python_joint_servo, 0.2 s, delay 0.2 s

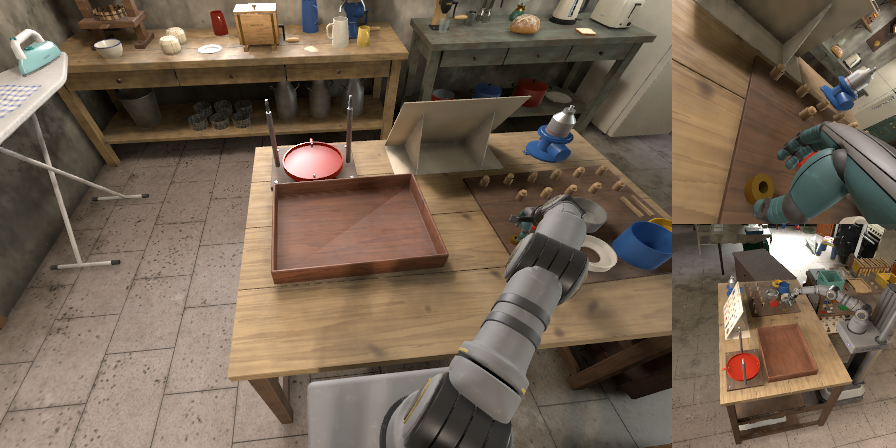R joints 46 70 -3 47 26 30 -36, 534 -439 54, 0 0 -100, 88 -47 0, 46, tips 12 10 104, 18 69 105, 3 69 105. Torso joints 572. Base. Head -6 49. Camera 18 149 741, 66 -7 -75, -10 -99 0
arm.servo_j([0.796, 1.215, -0.047, 0.823, 0.455, 0.526, -0.633])
arm.gripper.move(0.046)
arm.move_thumb(0.012, 0.010, 0.104)
arm.move_index(0.018, 0.069, 0.105)
arm.move_middle(0.003, 0.069, 0.105)
torso.move(0.572)
base.move(0.000, 0.000, 0.000)
head.move(-0.101, 0.852)

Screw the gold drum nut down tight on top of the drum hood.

arm.servo_j([0.796, 1.217, -0.043, 0.833, 0.456, 0.511, -0.637])
arm.move_thumb(0.013, 0.010, 0.104)
